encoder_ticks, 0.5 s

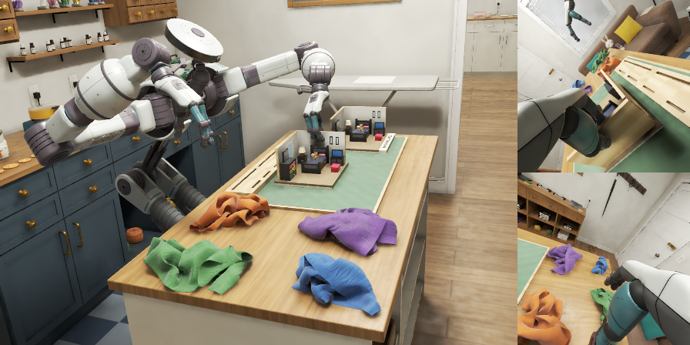R joints 132 99 -60 116 -97 93 -145, 523 -605 300, 1 1 -100, 93 -36 1, 119, tips 21 -14 152, 30 130 154, 6 130 155. L joints 144 48 -101 118 105 -43 -27, 668 20 127, 26 -6 -96, -2 100 -7, 2, tips 22 -46 153, 33 -69 155, 9 -68 155. Torso joints 276. Base. Camera 1311 -1730 670, -44 83 -34, 90 44 -7
3555,3178,1366,3372,943,3101,402,119,21,-14,152,30,130,154,6,130,155,3683,2599,896,3388,3238,1558,1741,2,22,-46,153,33,-69,155,9,-68,155,276,0,0,2048

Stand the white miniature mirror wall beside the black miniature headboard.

3555,3178,1366,3372,943,3101,402,119,21,-14,152,30,130,154,6,130,155,3682,2601,896,3391,3235,1561,1743,5,21,-44,153,33,-70,155,9,-69,155,276,0,0,2048
